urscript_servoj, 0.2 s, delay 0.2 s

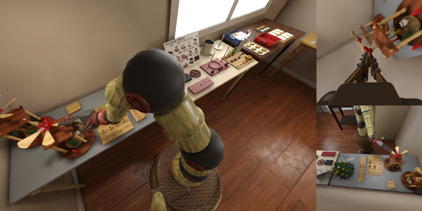R joints -38 11 18 123 141 54 -46, 453 518 1036, 33 92 -21, -48 -3 -88, 3. Torso joints 112. Base. Camera 40 168 1590, 50 -21 -84, -38 -92 0
servoj([-0.6696, 0.1837, 0.3122, 2.1444, 2.4523, 0.9506, -0.7983])
rq_move(249)
set_torso([0.112])
set_base([0.000, 0.000, 0.0000])

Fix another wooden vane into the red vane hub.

servoj([-0.6695, 0.1821, 0.3122, 2.1459, 2.4514, 0.9494, -0.7970])
rq_move(189)
set_base([0.000, 0.000, -0.0001])
